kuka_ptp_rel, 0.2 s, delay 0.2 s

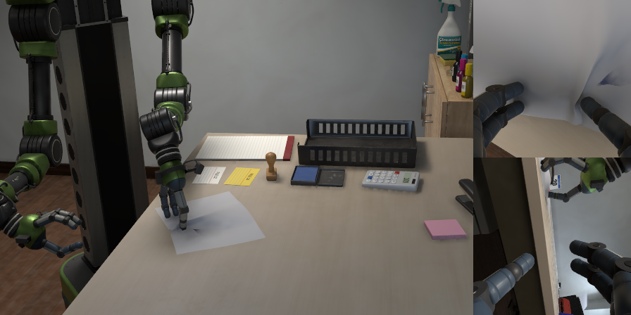R joints 38 12 83 -130 89 97, 595 -345 14, 70 72 0, 0 0 100, 39, tips 0 -29 146, 12 28 147, -12 28 147. L joints -32 40 64 -17 -68 -154, 674 -109 17, 0 0 -100, 99 -11 0, 62, tips 0 41 145, 12 -39 146, -12 -39 147. Torso joints 462. Camera 1964 -700 714, -80 48 -36, 53 84 -6

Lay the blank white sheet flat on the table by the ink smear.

R: PTP_REL {A1 0.00, A2 0.03, A3 -0.05, A4 -0.01, A5 -0.01, A6 0.00}
R: GRIP(39.7)
L: PTP_REL {A1 -0.01, A2 0.07, A3 -0.22, A4 -0.01, A5 0.12, A6 0.04}
L: GRIP(77.2)
L: SET_index({index_x 0.0, index_y -1.2, index_z 0.9})
L: SET_middle({middle_x 0.0, middle_y -1.2, middle_z 0.1})
